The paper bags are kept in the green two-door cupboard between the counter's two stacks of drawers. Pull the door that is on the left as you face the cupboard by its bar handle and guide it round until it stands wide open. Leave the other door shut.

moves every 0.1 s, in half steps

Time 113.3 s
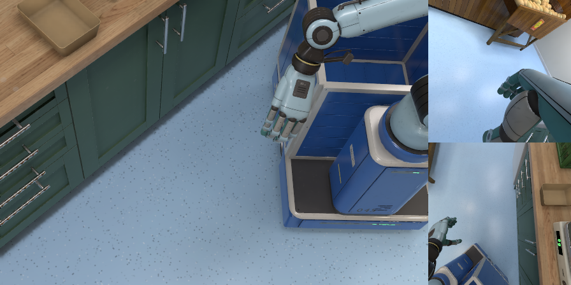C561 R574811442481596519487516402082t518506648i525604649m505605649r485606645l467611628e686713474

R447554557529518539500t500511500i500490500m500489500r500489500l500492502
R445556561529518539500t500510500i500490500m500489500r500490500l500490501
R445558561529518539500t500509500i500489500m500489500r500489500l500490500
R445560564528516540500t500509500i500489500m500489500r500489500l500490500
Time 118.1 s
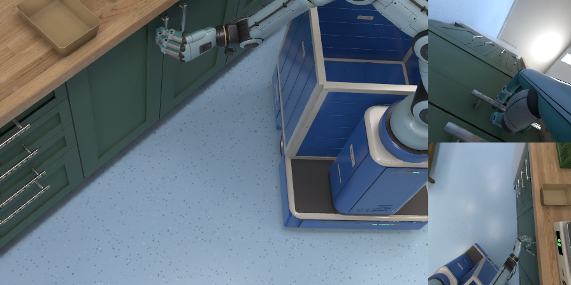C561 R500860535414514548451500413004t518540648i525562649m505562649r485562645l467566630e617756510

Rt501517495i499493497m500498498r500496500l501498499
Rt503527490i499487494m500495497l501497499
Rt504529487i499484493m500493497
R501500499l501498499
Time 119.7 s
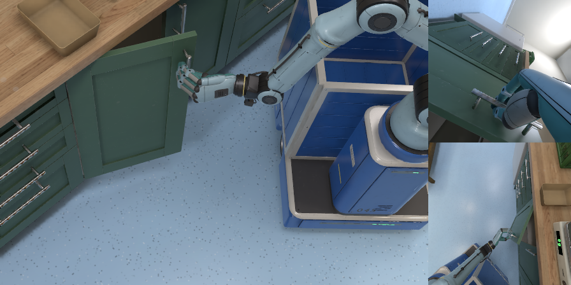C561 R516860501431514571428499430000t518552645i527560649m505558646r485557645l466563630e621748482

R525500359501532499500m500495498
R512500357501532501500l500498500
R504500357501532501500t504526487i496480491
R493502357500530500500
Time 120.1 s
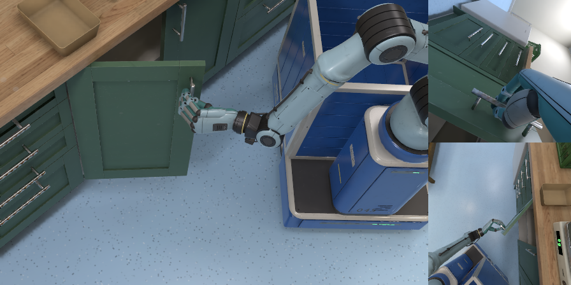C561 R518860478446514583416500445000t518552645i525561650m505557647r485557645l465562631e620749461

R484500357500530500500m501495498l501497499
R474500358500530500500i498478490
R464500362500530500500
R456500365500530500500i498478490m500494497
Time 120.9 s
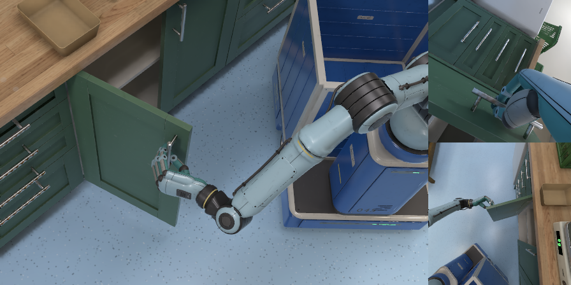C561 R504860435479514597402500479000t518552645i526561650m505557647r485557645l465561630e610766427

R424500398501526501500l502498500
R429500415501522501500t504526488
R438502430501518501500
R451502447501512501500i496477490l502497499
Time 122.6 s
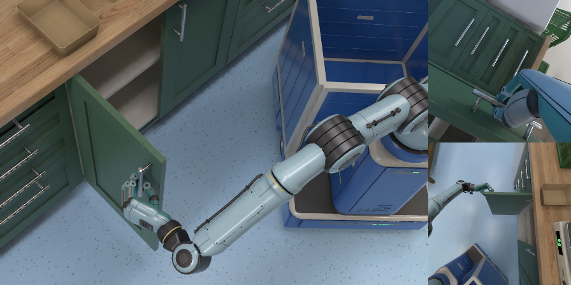C561 R489860417496514599400500496000t519551646i527567652m506559648r485559645l465566632e599790413

Rt499492501i498501497m500508501r500509500l502507499
R500498500t499487501i499510496m500511501r500511500l503513498
Rt499486501i499516497m499514501r500514500l502512498
R497498506t500490501i500510499l501508499
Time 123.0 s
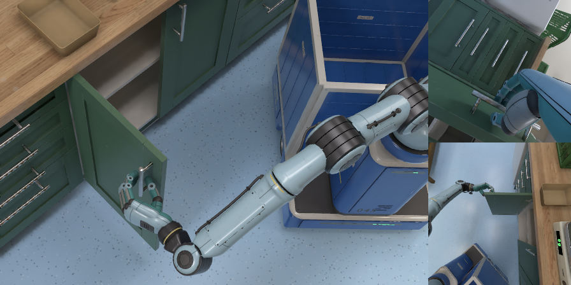C561 R489860417495514599400500495021t518537647i525579648m505572649r485573645l467578630e599790413

R497498506t500495501i500501501r500506500
R497498503t500500501
R497498489m500501500r500501500
R499500470t500501500
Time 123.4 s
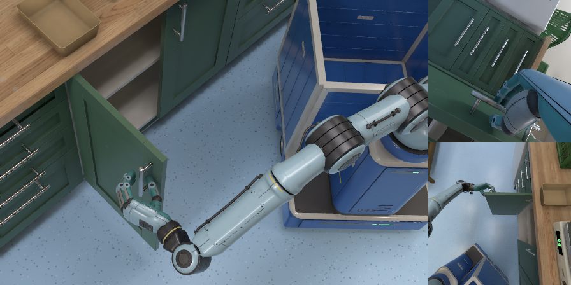C561 R488860416495514599400500495023t518535648i525577649m505576649r485576645l468580629e599790413

R502500442
R503500419t500498500i500501500m500502500r500502500l500501500
R509500400500496500500t500495500i500505500m500505500r500505500l500505500
R513500393500490500500t500492500i500508500m500508500r500508500l500508500
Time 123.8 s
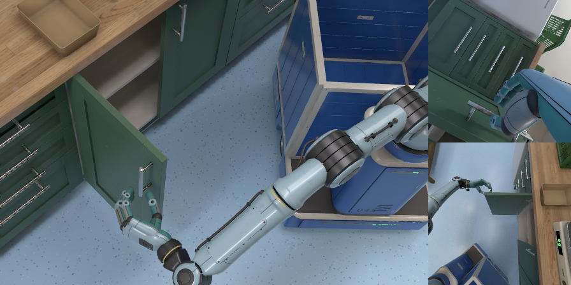C561 R489860403494514599400500494029t518532648i525579649m505579649r485580645l468583630e599796407

R519500404500486500500t500492500i500508500m500508500r500508500l500507500
R520498425500486500500
R513500456500490500500
hold
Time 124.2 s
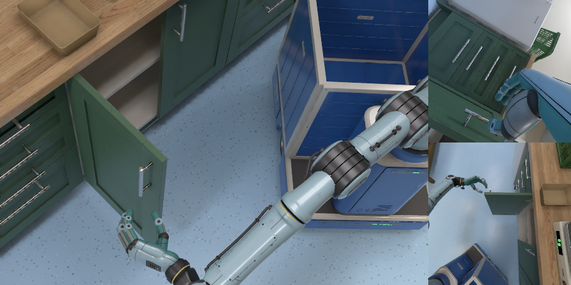C561 R491860391487514598401500487042t517526648i525586649m505586649r485586645l468588629e603798401

hold
R501500499
hold
hold
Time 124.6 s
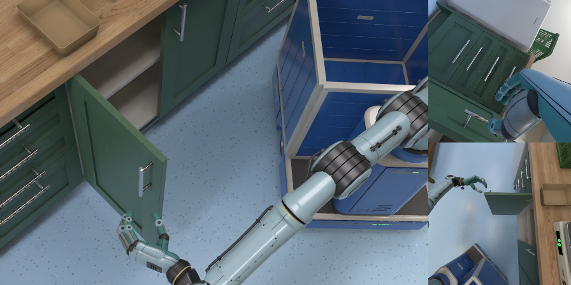C561 R491860391487514598401500487042t517526648i525586649m505586649r485587645l468588629e603798401

hold
hold
hold
hold
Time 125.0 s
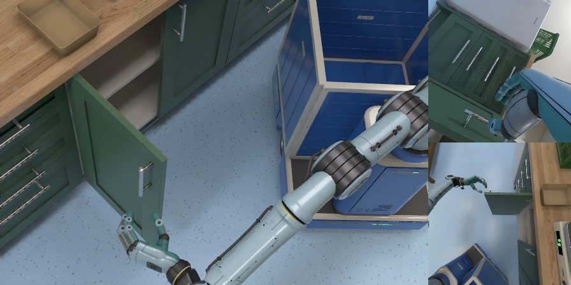C561 R492860391487514598401500487042t517526648i525586649m505586649r485587645l468588629e603798401

hold
hold
hold
hold
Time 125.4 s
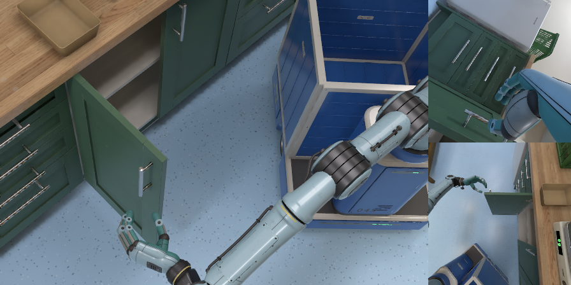C561 R492860391487514598401500487042t517526648i525586649m505586649r485587645l468588629e603798401

done
